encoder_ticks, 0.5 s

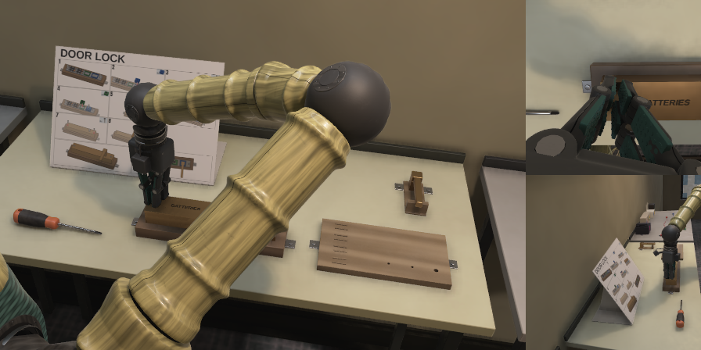R joints 131 32 52 119 -65 -64 79, 618 -77 85, 2 0 -100, -17 -99 0, 7. Torso joints 519. Base. Camera -261 -536 910, 76 19 -62, 28 -96 5
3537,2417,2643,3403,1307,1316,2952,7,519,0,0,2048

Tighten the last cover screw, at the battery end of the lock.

3579,2393,2592,3410,1330,1353,3271,0,518,0,0,2048
